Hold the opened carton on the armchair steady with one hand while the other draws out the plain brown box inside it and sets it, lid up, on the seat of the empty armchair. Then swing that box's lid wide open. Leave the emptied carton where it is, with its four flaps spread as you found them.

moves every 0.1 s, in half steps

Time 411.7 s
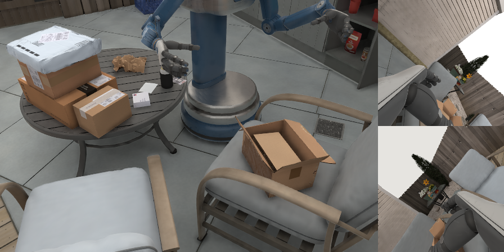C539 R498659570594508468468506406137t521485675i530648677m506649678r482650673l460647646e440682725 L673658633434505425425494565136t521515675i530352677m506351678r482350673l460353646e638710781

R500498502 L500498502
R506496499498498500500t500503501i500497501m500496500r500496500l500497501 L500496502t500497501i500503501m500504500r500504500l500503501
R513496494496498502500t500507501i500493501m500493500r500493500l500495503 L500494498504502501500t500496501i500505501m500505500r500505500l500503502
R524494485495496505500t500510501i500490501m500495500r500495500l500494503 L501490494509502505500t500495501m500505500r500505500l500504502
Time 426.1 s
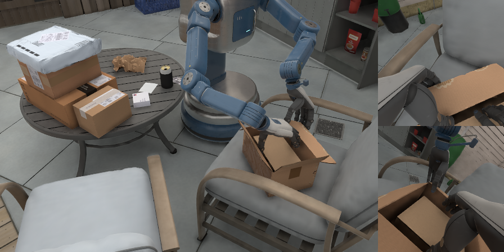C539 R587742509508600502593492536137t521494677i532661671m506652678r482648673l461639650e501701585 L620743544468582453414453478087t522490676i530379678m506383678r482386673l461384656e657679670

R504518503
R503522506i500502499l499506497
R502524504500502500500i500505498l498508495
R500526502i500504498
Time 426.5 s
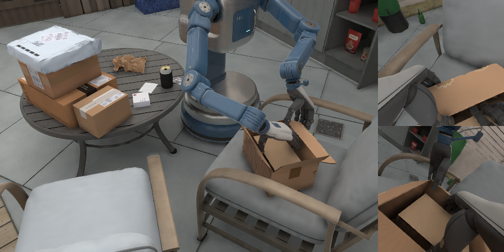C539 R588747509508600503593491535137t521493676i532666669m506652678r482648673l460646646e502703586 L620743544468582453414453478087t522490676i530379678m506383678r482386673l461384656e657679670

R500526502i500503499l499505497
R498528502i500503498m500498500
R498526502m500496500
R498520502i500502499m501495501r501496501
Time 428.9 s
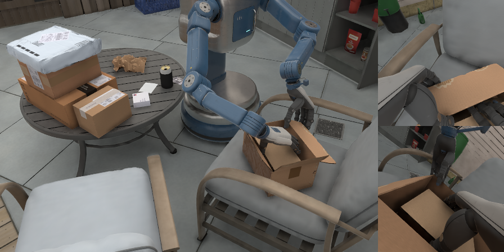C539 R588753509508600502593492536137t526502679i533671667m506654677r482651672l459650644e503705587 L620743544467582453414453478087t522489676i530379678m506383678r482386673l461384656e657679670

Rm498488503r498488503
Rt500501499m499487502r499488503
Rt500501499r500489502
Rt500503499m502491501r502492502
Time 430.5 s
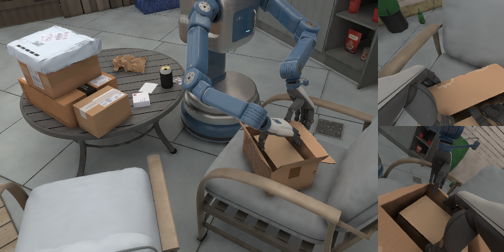C539 R587742509508600503591492541137t527504675i533669668m504656678r481652671l459650644e503700585 L620743544467582453414453478087t522489676i530379678m506383678r482386673l461384656e658679670

R498408502t500506499m500499499r500499500
R500420502m502496500r502496502
R500418502t500502500m502495501r502495502
R502414504
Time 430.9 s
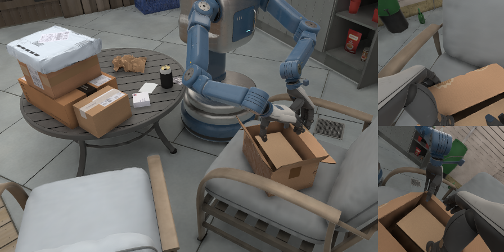C539 R587722509508600503591492541130t528510675i533669668m506653678r482649672l459650644e504693582 L620743544467582453414453478087t522489676i530379678m506383678r482386673l461384656e657679670

R501414504
R500422502
R500440502500498500500
R500462502
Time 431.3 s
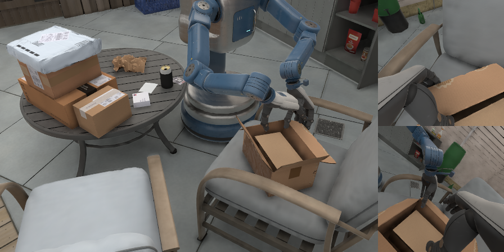C539 R587708509508600502590491542130t528510675i533669668m506652678r482648673l459650644e505686580 L620743544467582453414453478087t522489676i530379678m506383678r482386673l461384656e657679670

R501482504
hold
hold
hold
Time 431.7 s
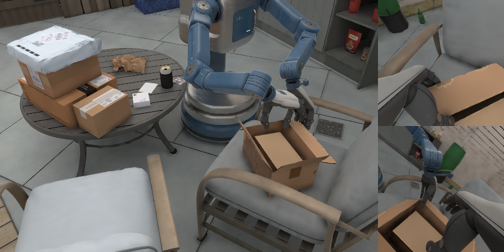C539 R587707509508600503590491542130t528510675i533669668m506652678r482648673l459650644e506686580 L620743544467582453414453478087t522489676i530379678m506383678r482386673l461384656e657679670

R504508501500502500500t494486502i497473510m500487500r500491500l501490506
R508520503
R515542504500504500500t495488501m500490500r500493500l501493504
R521556505500506500500i500491502
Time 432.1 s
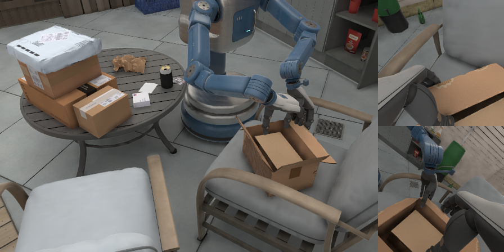C539 R589713509508600503591491540125t522495677i530643677m506639678r482640673l460639650e506688580 L620743544468582453414453478087t522489676i530379678m506383678r482386673l461384656e657679670

R521566507500506500500e501530510
R519564506500506500500
R510558503i500499500
R504552503
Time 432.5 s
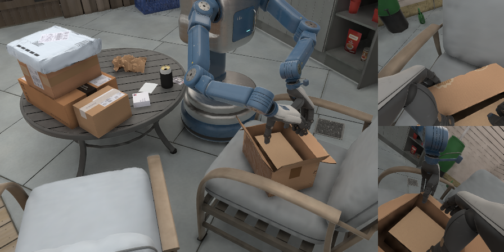C539 R592727510508600503593492537123t521494677i530638678m506639678r482639673l460640650e506694582 L620743544468582453414453478087t522489676i530379678m506383678r482386673l461384656e657679670

R501546504498500498500
R500544502
R500544502
R498542502
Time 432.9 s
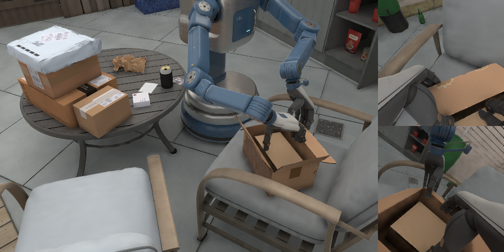C539 R592736510508600503592491537123t521494677i530638678m506639678r482639673l460640650e505698584 L620743544468582453414453478087t522489676i530379678m506383678r482386673l461384656e657679670

R498538502
R500530502
R498516502
R494504503
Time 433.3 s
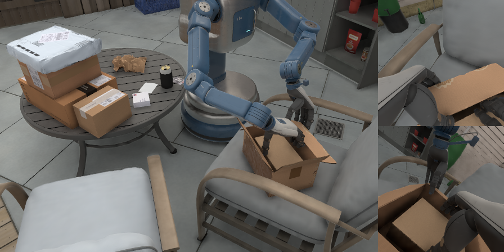C539 R592742510509600503592491537123t521494677i530638678m506638678r482639673l460640650e505701585 L620743544468582453414453478087t522489676i530379678m506383678r482386673l461384656e657679670

R488494500
R486492498
R486492498
R490494499
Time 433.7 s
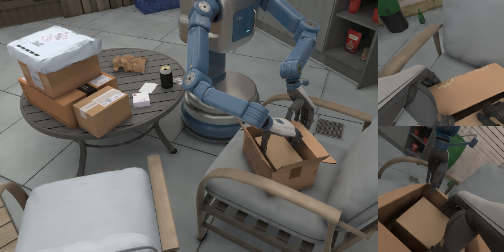C539 R589742509509600502592491537123t521494677i530638678m506638678r482639673l460640650e504701585 L620743544468582453414453478087t522489676i530379678m506383678r482386673l461384656e657679670

hold
hold
hold
Lt500490500
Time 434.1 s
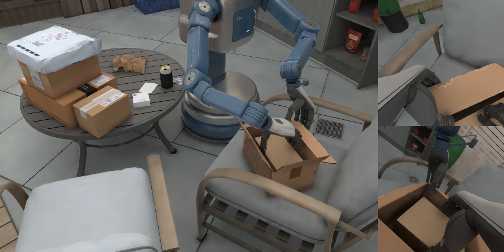C539 R589741509509600502592491537123t521494677i530638678m506638678r482639673l460640650e504701585 L620743544468582453414453478087t522489676i530379678m506383678r482386673l461384656e657679670

hold
hold
hold
Ri501511497m500511499r500506500l499509495
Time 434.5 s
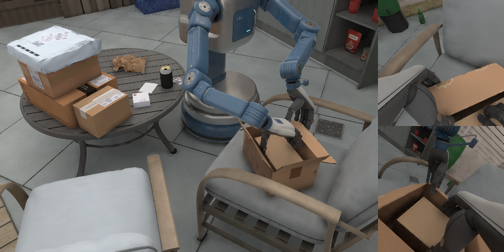C539 R589741509508600502592491537123t521494677i530639678m506639678r482639673l460640650e504701585 L620743544468582453414453478087t522489676i530379678m506383678r482386673l461384656e657679670

Ri501514496
Ri501514496m500509500r500505500l499509495
Ri501513495m500505500r500504500
Ri501510496
